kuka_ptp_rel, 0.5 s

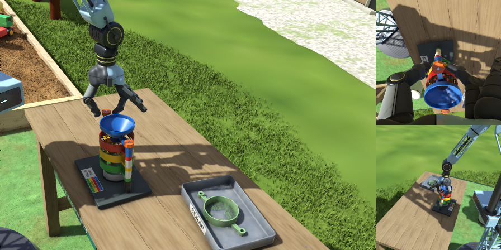R joints -47 28 17 126 -18 28 25, 305 451 984, 1 0 -100, 61 80 0, 39, tips 0 -32 176, 30 125 157, 0 30 178, -30 124 157. Torso joints 584. Base. Camera 1096 -392 1652, -41 75 -52, 83 54 12

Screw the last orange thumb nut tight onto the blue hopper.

PTP_REL {A1 5.86, A2 1.08, A3 6.91, A4 0.14, A5 -6.88, A6 0.99, A7 -19.95}
GRIP(12.8)
SET_thumb({thumb_x 0.0, thumb_y 8.7, thumb_z -0.2})
SET_middle({middle_x 0.0, middle_y -8.2, middle_z 0.0})
